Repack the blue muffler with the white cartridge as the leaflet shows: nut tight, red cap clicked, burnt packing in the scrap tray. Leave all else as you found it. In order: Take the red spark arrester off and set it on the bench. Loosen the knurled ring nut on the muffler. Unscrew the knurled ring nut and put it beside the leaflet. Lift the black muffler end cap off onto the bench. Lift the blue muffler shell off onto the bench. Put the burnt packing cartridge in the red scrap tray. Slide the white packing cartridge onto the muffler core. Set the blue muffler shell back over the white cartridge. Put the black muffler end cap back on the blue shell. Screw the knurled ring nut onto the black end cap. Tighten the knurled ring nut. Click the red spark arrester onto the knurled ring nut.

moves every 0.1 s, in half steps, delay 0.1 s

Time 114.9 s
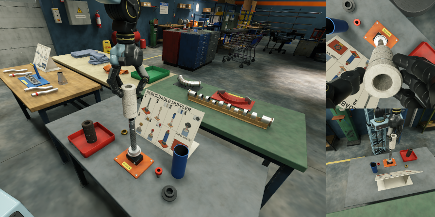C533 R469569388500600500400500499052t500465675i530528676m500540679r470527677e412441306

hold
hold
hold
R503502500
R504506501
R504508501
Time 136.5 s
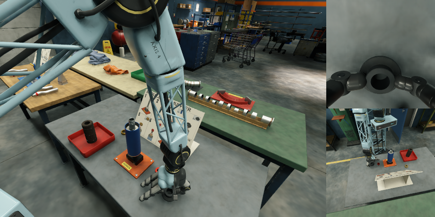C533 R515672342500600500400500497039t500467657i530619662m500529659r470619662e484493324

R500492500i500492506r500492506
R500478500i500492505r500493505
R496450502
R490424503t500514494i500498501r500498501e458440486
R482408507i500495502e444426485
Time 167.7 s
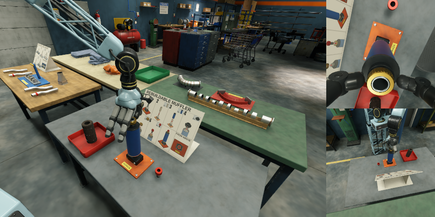C533 R469609387500600500470500405048t500463658i530624657m500535660r470624657e382469360

R500500500502406501500
R500500500502404501500
R501498498500402500500
R498498499500400500500e535478471
R498500499502402501500
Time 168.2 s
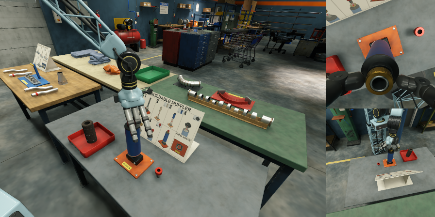C533 R469609387500600500557500418048t500463658i530624657m500534660r470625657e394461350

R500500500502402501500
R501498498500402500500
R500498500500402500500
R499500502502402501500
R500500500502400501500
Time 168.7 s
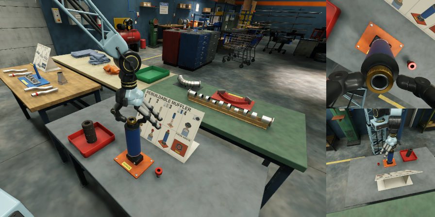C533 R469609387500600500600500498048t500463658i530624657m500534660r470625657e404456342

R501500498500400500500
R498500499500402500500e527494481
R500500500502404501500
R500500500500406503500
R501498498500406500500
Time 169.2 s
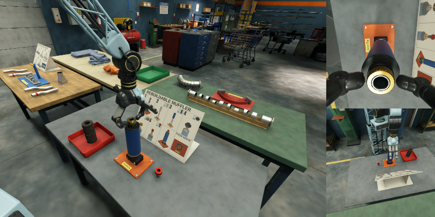C533 R469609388500600500560500580048t500463658i530624657m500534660r470625657e413453336

R500500500500406500500
R498500499502406501500
R501500498502406501500
R501498498500406500500
R500500500500406500500
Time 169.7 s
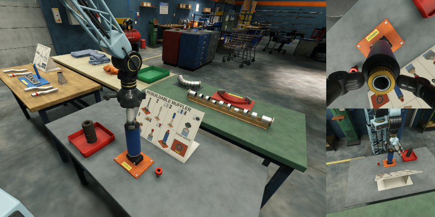C533 R469609387500600500475500597048t500463658i530624657m500534660r470625657e421452329

R500500500500406500500e524500485
R500500500500406503500
R500500500500406503500
R501500498500408500500
R500500500500406500500
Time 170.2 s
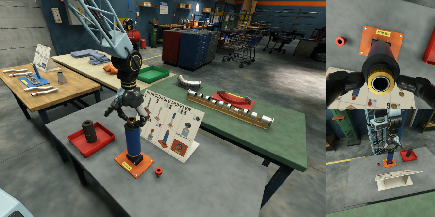C533 R469609387500600500408500540048t500463658i530624657m500534660r470625657e428452324

R499500502502406501500
R500500500502406501500
R501500498502406501500
R500500500502408501500m500499500e523504483
R500500500500430500500t500504499m500496500
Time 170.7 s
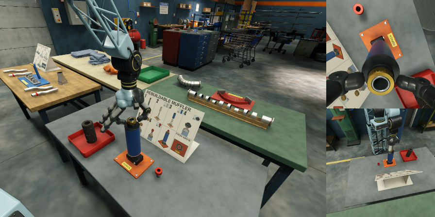C533 R469609387500600500412500453048t500463658i530624657m500534660r470625657e437452319

R500500500500458500500m500495500
R500500500500480500500t500504500
R500500500t500503500m500495500
Rt500506500m500495500
Rm500501500
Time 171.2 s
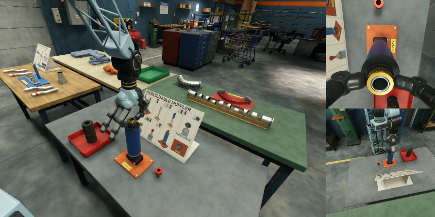C533 R469609387500600500435500424039t500467658i530624657m500530660r470625657e439453317

R500500500500504500500t500505498i500498502m500492497r500498502
R500500500500532500500t500512495i500493506m500480491r500494505
R498500499500570500500t500518491i500493506m500470484r500493506
R498500499500592500500i500492506r500492506
R500498500500596500500t500518492i500492506m500471485r500492506
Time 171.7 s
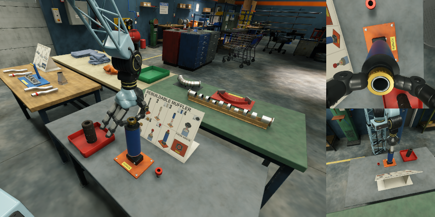C533 R469609387500600500418500443034t500470657i530619661m500527659r470620661e437453319

R500498500498594499500t500517493i500492506m500473487r500492506
R500498500498594499500t500516493i500492505m500474487r500492505
R502498501498596499500t500515493i500492505m500476488r500492505
R503498500500596500500t500514494i500492505m500477489r500492505
R503498500500594500500t500513494i500492505m500478490r500492505
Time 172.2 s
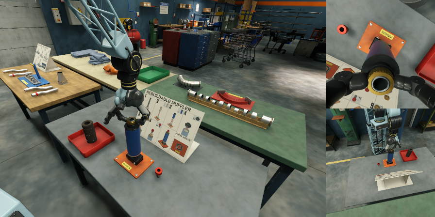C533 R469609387500600500404500530034t500470658i530608670m500528659r470608669e429452324

R503498500498594499500i500492504r500492505
R503498500498596499500t500512495i500495502m500479491r500492504
R503498500498596499500i500497501m500480491e467502523
R503500500500594500500t500511495i500496502
R503500500500594500500r500497501
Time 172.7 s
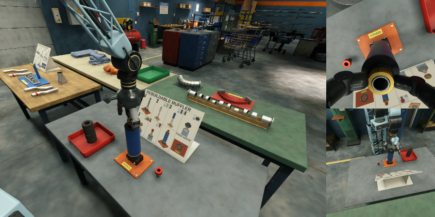C533 R468609388500600500464500593034t500470658i530598675m500528660r470597675e422452329

R504498498498594499500i500497501m500481491
R504498498498594499500
R504500498498596499500
R504500498499596502500
R504498498499598502500t500510495m500482492e467508527
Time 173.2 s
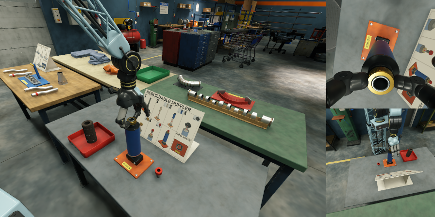C533 R468609388500600500551500586034t500470658i530594676m500528660r470594676e414453334

R504498495500598500500
R502498497498598499500
R504498495498600499500
R502498497500600500500
R501498496500600500500
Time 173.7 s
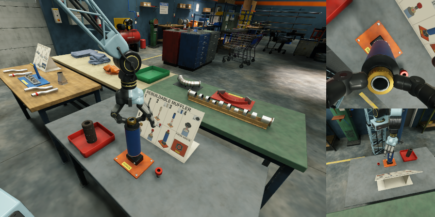C533 R469609388500600500599500510034t500470658i530594676m500527660r470594676e405455342

R501498496500600500500
R501498496500600500500
R501498496500598500500e459522534
R501498496499598502500
R500498497500598500500
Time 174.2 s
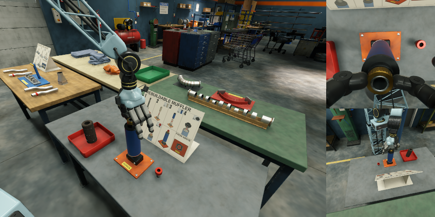C533 R469609388500600500567500425034t500469658i530594676m500527660r470594676e395460349

R500498497500596500500
R500498500498596499500
R500498500498596499500
R500498500500594500500
R500498500500594500500e458538536
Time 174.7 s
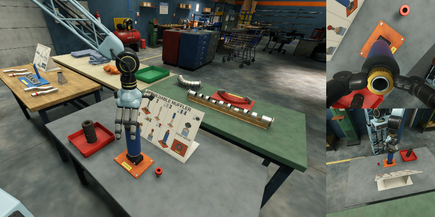C533 R469609387500600500481500402034t500469658i530594676m500527660r470594676e384467358

R502498501500594500500
R502496501500592500500
R502496501500590500500t500509496m500485493
R502498501498570499500t500504499m500493498e469536527
R502498501498542499500t500499500m500499500
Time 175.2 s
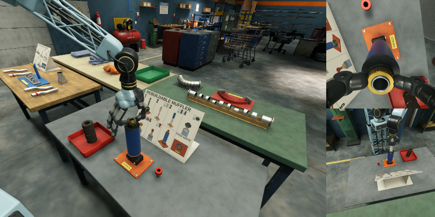C533 R469609387500600500412500452034t500470658i530594676m500528660r470594676e373478367

R503498500500518500500m500499500
Rt500499499m500500499
R502500501500500500500t500498499
Rt500497500m500500499
Rt500494501i500507497m500505499r500507497
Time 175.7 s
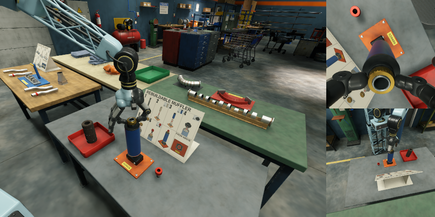C533 R469609387500600500404500471039t500468658i530594676m500530661r470594676e371481369

Rt500496500i500516491m500505499r500516491
Ri500517491m500505499r500517491
R501500498500486500500i500516490m500501500r500516490
R501500498500450500500i500514490r500514490
R498500499500420500500i500512491r500512490
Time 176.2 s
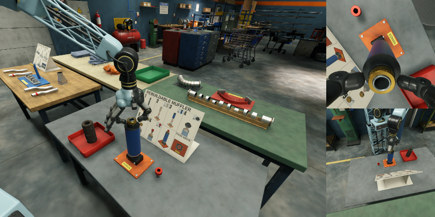C533 R469609388500600500406500467049t500464658i530612667m500536660r470611667e371480369

R498498499500408500500i500509493r500509493e532462469
R498498499500406500500
R500500500500406500500
R500500500500406500500r500501500
R500498500500406500500
